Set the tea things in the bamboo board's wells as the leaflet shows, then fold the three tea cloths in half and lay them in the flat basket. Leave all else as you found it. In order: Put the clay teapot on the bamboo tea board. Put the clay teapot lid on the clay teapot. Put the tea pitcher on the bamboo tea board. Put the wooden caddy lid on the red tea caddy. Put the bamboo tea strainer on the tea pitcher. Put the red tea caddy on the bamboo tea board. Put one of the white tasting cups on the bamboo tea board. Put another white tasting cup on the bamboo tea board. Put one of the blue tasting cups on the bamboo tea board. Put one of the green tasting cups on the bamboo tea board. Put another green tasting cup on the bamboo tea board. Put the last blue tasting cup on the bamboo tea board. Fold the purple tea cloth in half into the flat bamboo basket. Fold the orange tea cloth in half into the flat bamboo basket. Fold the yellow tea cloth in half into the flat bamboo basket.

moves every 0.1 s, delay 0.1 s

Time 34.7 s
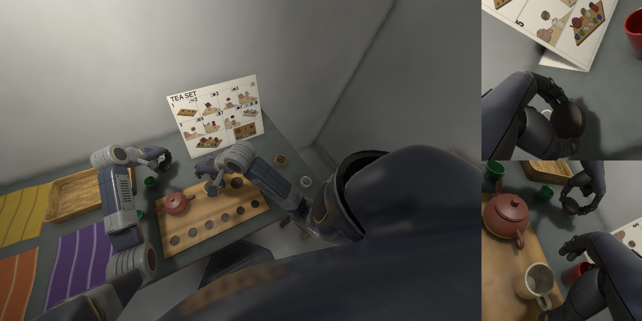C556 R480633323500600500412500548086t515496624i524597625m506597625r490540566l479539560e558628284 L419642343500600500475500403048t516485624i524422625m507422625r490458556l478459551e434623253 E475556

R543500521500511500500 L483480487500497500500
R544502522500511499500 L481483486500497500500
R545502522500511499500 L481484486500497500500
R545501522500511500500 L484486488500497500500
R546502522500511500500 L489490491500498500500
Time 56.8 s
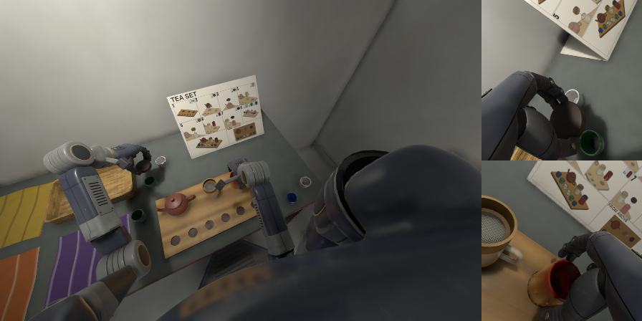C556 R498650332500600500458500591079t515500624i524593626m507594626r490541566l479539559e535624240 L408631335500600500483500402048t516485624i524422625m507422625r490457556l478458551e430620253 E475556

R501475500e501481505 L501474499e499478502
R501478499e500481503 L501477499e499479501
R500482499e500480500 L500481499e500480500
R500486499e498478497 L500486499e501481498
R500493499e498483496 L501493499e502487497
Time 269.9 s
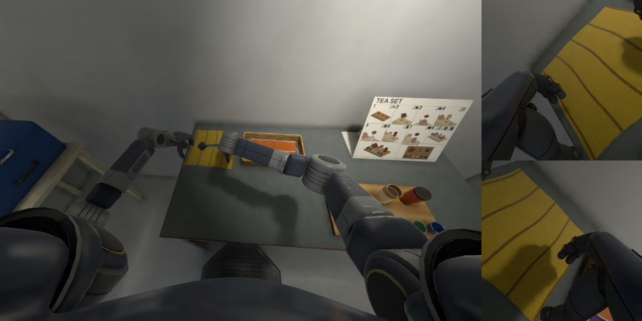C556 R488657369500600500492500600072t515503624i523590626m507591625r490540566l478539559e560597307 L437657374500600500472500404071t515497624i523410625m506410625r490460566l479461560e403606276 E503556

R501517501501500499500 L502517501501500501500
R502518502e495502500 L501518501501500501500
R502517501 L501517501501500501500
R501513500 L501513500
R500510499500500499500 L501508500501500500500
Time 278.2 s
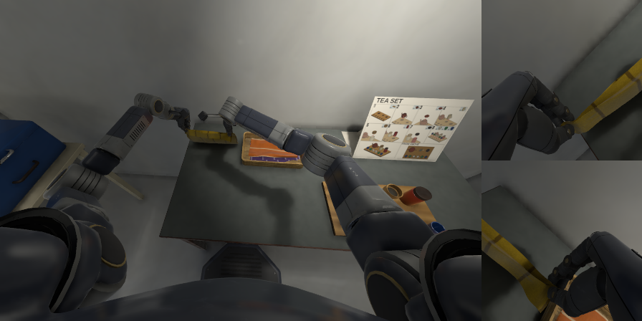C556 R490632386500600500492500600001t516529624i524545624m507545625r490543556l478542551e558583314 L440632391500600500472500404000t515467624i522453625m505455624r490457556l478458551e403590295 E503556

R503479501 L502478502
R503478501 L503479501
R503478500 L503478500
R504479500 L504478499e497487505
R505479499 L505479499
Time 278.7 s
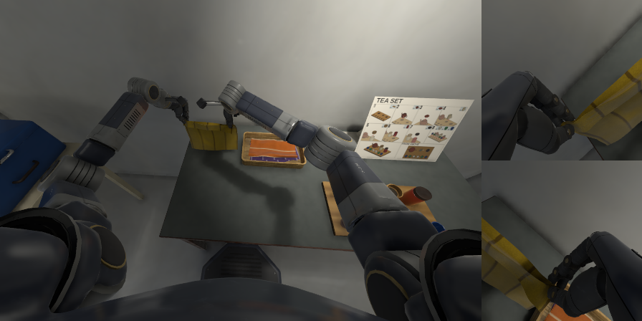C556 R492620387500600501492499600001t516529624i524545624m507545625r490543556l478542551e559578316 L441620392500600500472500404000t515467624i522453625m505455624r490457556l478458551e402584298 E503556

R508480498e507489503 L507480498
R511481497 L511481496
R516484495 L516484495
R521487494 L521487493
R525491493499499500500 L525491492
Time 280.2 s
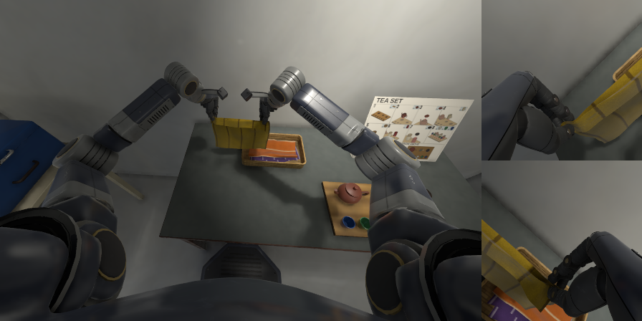C556 R530609377500600500490500599001t516529624i524545624m507545625r490543556l478542551e593580305 L479609381500600500473500404000t515467624i522453625m505455624r490457556l478458551e412579309 E503556

R528500491 L529500490e514497510
R529500491 L528500491
R529500491499499500500 L528500491
R528500492 L528501490
R528500492 L528500490
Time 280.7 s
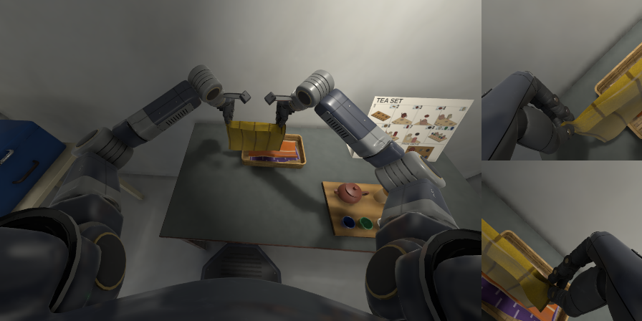C556 R545608373500600500488500599001t516529624i524545624m507545625r490543556l478542551e603583296 L494609376500600500474500404000t515467624i522453625m505455624r490457556l478458551e421578314 E503556

R528501491e517503482 L528500490
R528501491e517502481 L528500490500499500500
R528500491500499500500e515503481 L528501490
R528500491e513504481 L528501491
R527500492e512503482 L527500491
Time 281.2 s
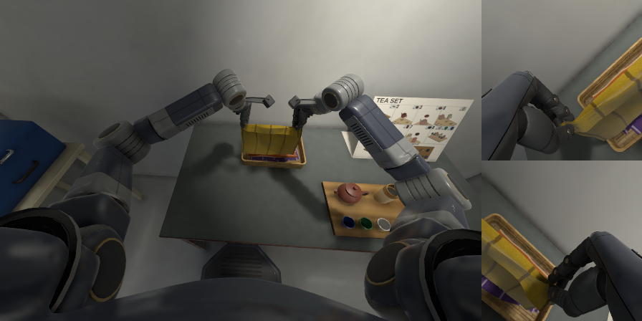C556 R561608368499600500488500599001t516529624i524545624m507545625r490543556l478542551e612585286 L510609372500600500475500403000t515467624i522453625m505455624r490457556l478458551e432577318 E503556

R526500492e511502483 L525499491
R520500493500499499500 L520500493
R514500495 L514501495
R507501498500500500500 L506500497
L501500498
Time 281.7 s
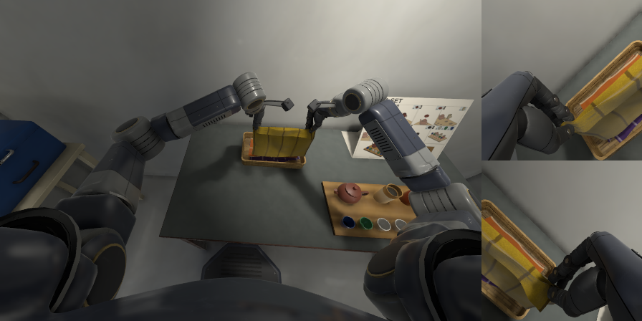C556 R570608366500600500487500599001t516529624i524545624m507545625r490543556l478542551e615586280 L519609369500600500475500403000t515467624i522453625m505455624r490457556l478458551e439576320 E503556

R499500499
hold
hold
hold
hold
R499501499
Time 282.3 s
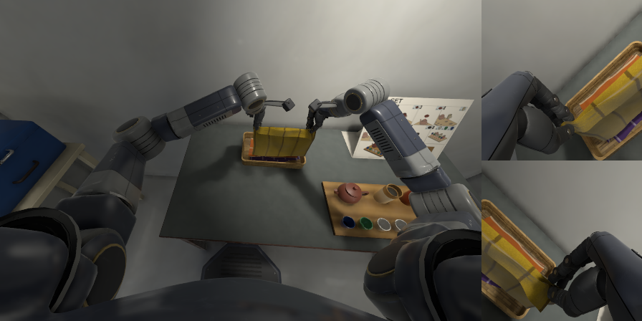C556 R570608366500600500487500599001t516529624i524545624m507545625r490543556l478542551e615586280 L520609369500600500475500403000t515467624i522453625m505455624r490457556l478458551e439576320 E503556

L499500500
hold
R499500499 L499500499
hold
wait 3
R499506499 L499506499
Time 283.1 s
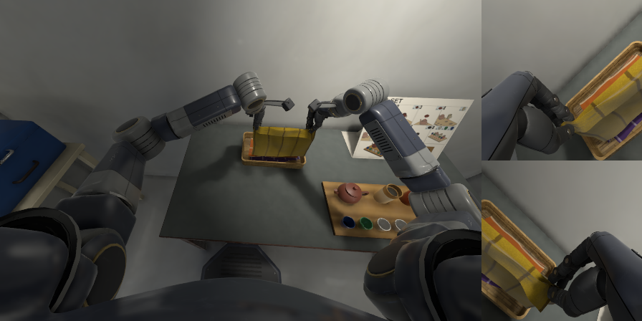C556 R570608366500600500487500599001t516529624i524545624m507545625r490543556l478542551e615586280 L519608369500600500475500403000t515467624i522453625m505455624r490457556l478458551e439576320 E503556

R498511499 L498512499e496504498
R497515499 L497516499e495504498
R497517499 L496516499
R497518499 L497517499
R497517499 L497518499
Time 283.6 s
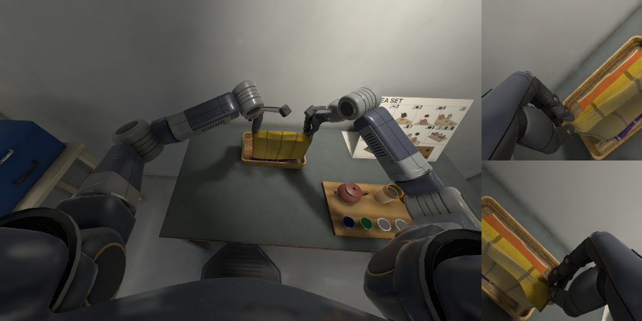C556 R569615366500600500487500599001t516529624i524545624m507545625r490543556l478542551e614590278 L518615369500600500475500403000t515467624i522453625m505455624r490457556l478458551e437579319 E503556

R497517499 L497518500
R497517500 L497517500
R498516503e498504499 L497516503
R498515506 L498515506
R500513509 L499513509
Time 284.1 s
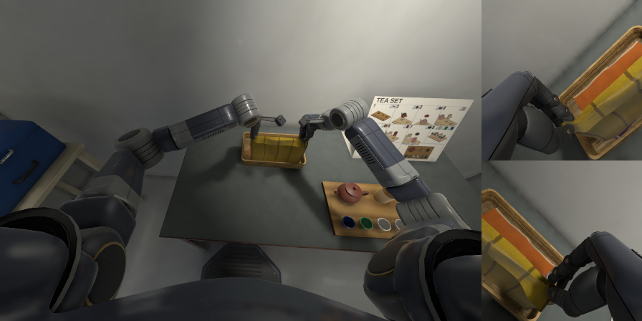C556 R568624367500600500487500599001t516529624i524545624m507545625r490543556l478542551e612594277 L517624370500600500475500403000t515467624i522453625m505455624r490457556l478458551e437584317 E503556

R500512510 L500512510
R501511511 L501511511
R500511511 L500511511501499500500
R500511511 L500511511
R500511511 L500511511
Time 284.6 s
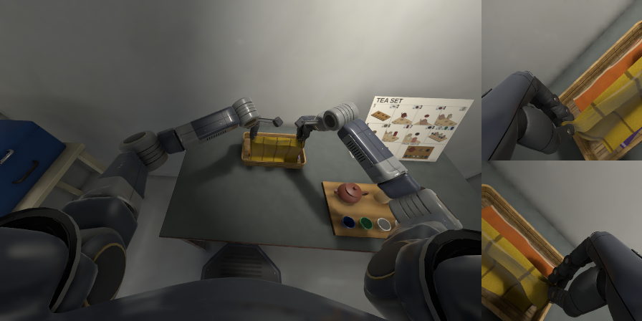C556 R568631373500600499487500599001t516529624i524545624m507545625r490543556l478542551e609595281 L517631376500600500475500403000t515467624i522453625m505455624r490457556l478458551e439585317 E503556

R500511511 L500511511e505499501
R501511511 L500511511e505498501
R501511511 L501510511
R500511510 L501511510
R500510510 L500510510
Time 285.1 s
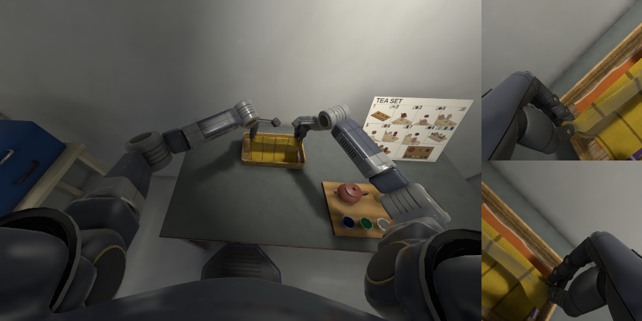C556 R569637380500600499487500599001t516529624i524545624m507545625r490543556l478542551e606595284 L518637383500600500475500403000t515467624i522453625m505455624r490457556l478458551e443586317 E503556

R500509511 L500510510
R500509510 L500510511
R501509510 L500510511
R501510510 L500509510
R500510510 L500509510
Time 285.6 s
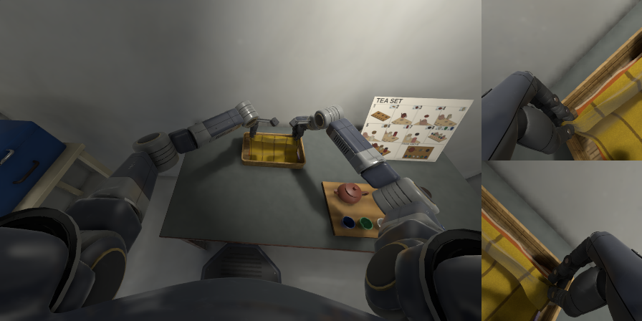C556 R569642386500600500487500599001t516529624i524545624m507545625r490543556l478542551e602595288 L518642389500600500475500403000t515467624i522453625m505455624r490457556l478458551e447586318 E503556

R500509510 L500510510
R500509511 L500510510
R500508509 L501508509
R500507507 L500506507
R501504504 L500504503
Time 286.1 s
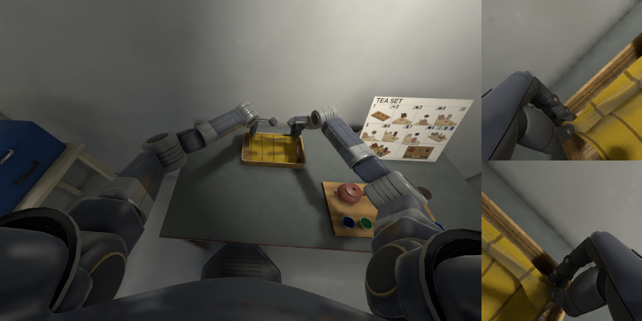C556 R569647391500600500487500599001t516529624i524545624m507545625r490543556l478542551e599595292 L518647395500600500475500403000t515467624i522453625m505455624r490457556l478458551e453586318 E503556

hold
hold
L499500499
hold
hold
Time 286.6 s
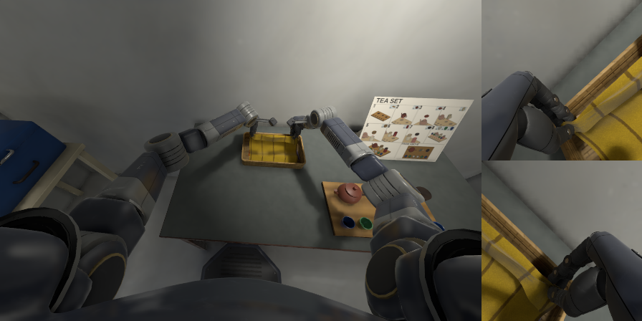C556 R569647392500600500487500599001t516529624i524545624m507545625r490543556l478542551e598595293 L518648396500600500475500403000t515467624i522453625m505455624r490457556l478458551e453586318 E503556

R499501494e504500497 L499501495
R499502490e507501493 L499502490
R499502488 L499502488
R499502487 L499502487
R499503488 L499503488e491502498
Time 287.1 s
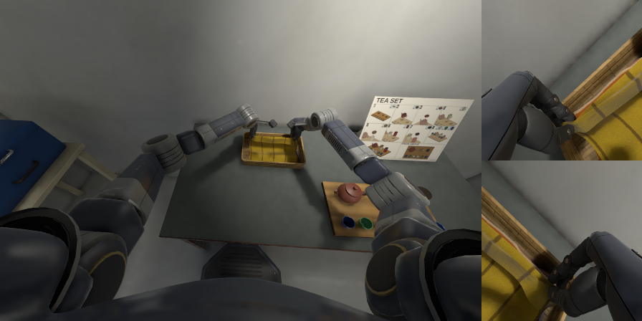C556 R569648389500600500487500599001t516529624i524545624m507545625r490543556l478542551e601596289 L518648392500600500475500403000t515467624i522453625m505455624r490457556l478458551e450588317 E503556

R499504488 L499504488e492501499
R499504489 L499504488
R499504489 L498504489
R499504489 L499505490
R499505490 L499505490
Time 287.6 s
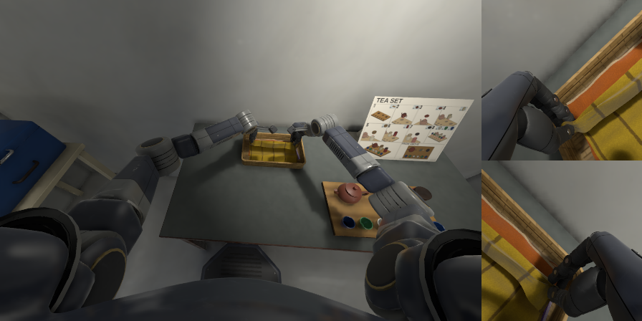C556 R569650383500600500487500599001t516529624i524545624m507545625r490543556l478542551e603599284 L518650386500600500475500403000t515467624i522453625m505455624r490457556l478458551e446590316 E503556

R499505490 L499504490
R499504491 L499504492
L500502494
L499501498
hold
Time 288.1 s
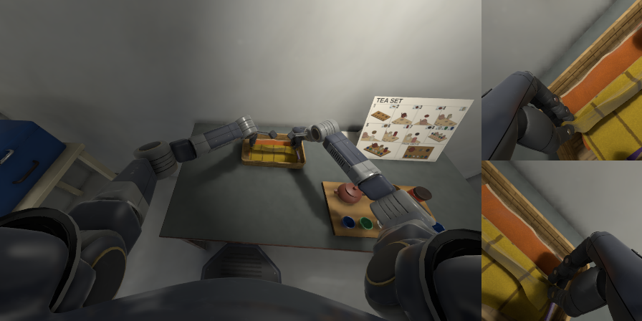C556 R568651379500600500487500599001t516529624i524545624m507545625r490543556l478542551e603601281 L518651382500600500475500403000t515467624i522453625m505455624r490457556l478458551e444592315 E503556

hold
L500500499
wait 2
R500504500 L500503500
R500507502 L500507501
R500508503 L500509501
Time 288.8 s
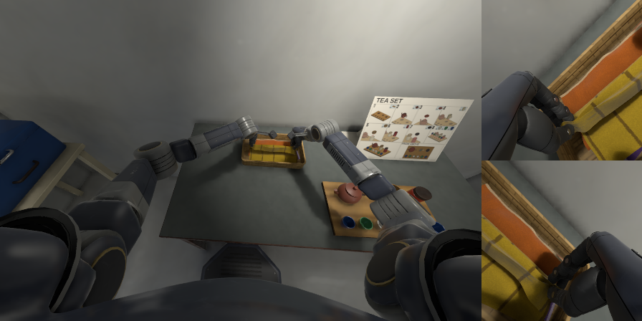C556 R569652380500600500487500599001t516529624i524545624m507545625r490543556l478542551e603601282 L518652383500600500475500403000t515467624i522453625m505455624r490457556l478458551e445592315 E503556

R500508504 L500509501
R500508504 L500508501
R501507503 L500508501
R501507503 L500507501
R500507504 L500507501
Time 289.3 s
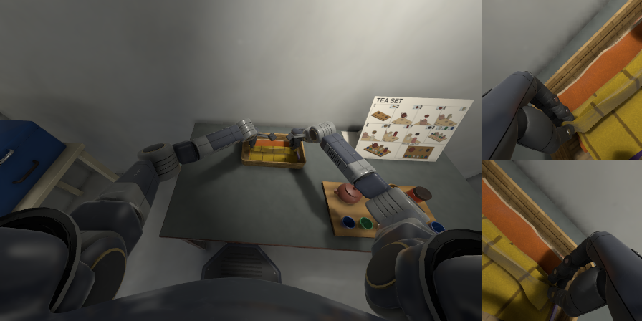C556 R569656382500600500487500599001t516529624i524545624m507545625r490543556l478542551e601602283 L518657384500600500475500403000t515467624i522453625m505455624r490457556l478458551e447593314 E503556

R500506504 L500506501
R501506503 L500506501
R500506503 L500506501
R500506503 L500505501
L500503501
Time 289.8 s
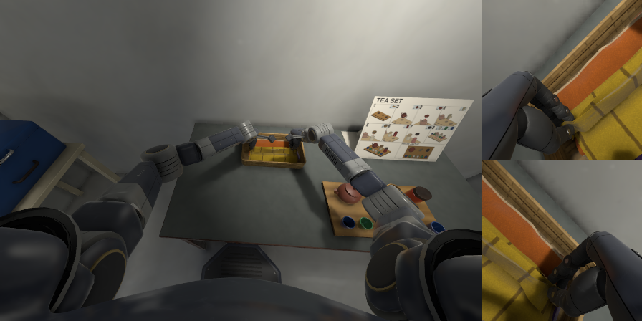C556 R569660384500600500487500599001t516529624i524545624m507545625r490543556l478542551e599602285 L518660385500600500475500403000t515467624i522453625m505455624r490457556l478458551e449594314 E503556

hold
hold
hold
L499501499
R500499501501500500500 L499499501
R500495503502500500500 L500495504501500499500
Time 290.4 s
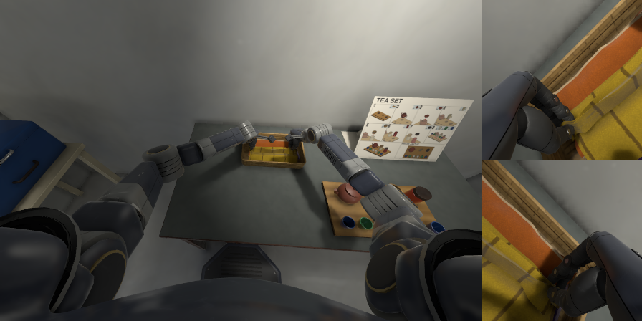C556 R569660385500600500487500599001t516529624i524545624m507545625r490543556l478542551e599602285 L518660385500600500475500403000t515467624i522453625m505455624r490457556l478458551e449594314 E503556

R500492505502500500500 L500491507502500499500
R500490507502500500500 L499490508503500499500
R499490507503500500500e502493505 L499490508
R499490507503500500500 L500490508502500500500
R500491508503500501500 L500491509503500500500
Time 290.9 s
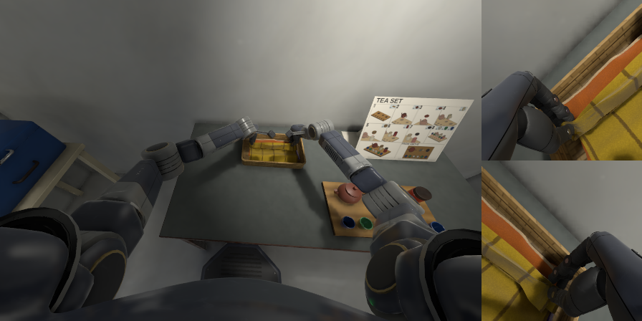C556 R569655389500600505487495599001t516529624i524545624m507545625r490543556l478542551e600599287 L518655390501600504475504403000t515467624i522453625m505455624r490457556l478458551e449592315 E503556

R500493509503500501500 L500493510504500499500
R500495510503500500500 L500495511504500499500e502494503
R501498510503500500500 L500498511503500499500
R501500510504500500500 L500501511503500499500
R501502510504500500500 L500503511504500499500
